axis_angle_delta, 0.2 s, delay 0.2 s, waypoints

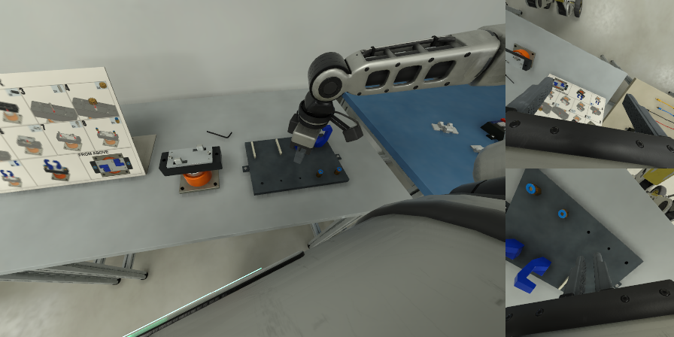R 328 -261 105, 0 0 -100, -62 78 0, 13. L 325 393 495, 0 0 -100, 0 100 0, 110. Base. Head -23 54. Camera 107 -28 458, 54 -23 -81, -39 -92 0

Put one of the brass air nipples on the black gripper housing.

right position: -3.0 -6.6 -3.3; rotation: 0.00 0.00 1.00 35.9; gripper: 1.3
left position: 0.0 0.0 0.0
base: 0.0 0.0 0.0
head: 0.2 -0.1
